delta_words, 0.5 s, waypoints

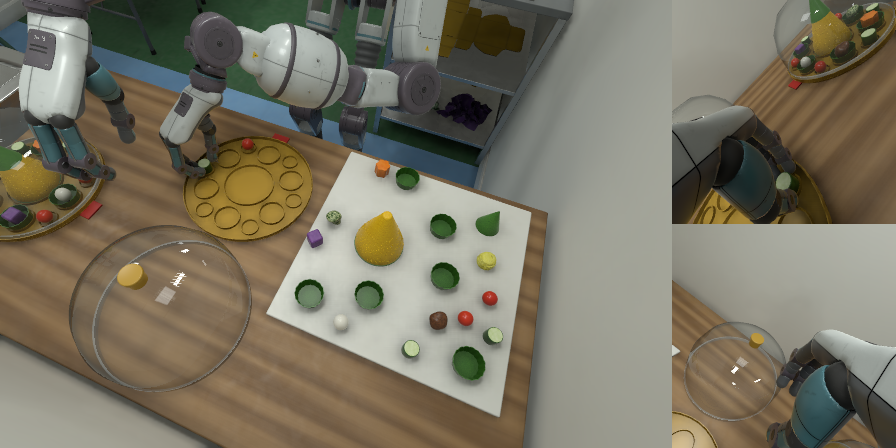R -315 387 341, 0 100 0, -27 0 -96, 48, tips 21 24 153, 34 92 155, 9 92 154. L -276 592 494, 7 100 -6, 64 0 76, 20, tips 21 -36 153, 34 -76 156, 8 -77 155. Base. Camera 624, 2 87 50, 100 -3 0

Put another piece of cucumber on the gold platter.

R right 0 open 1t500500500i500500499m500500500 L right 2 up 15 near 2 tipaway 0 open 26t500512500i500486499m500487499 B500500500
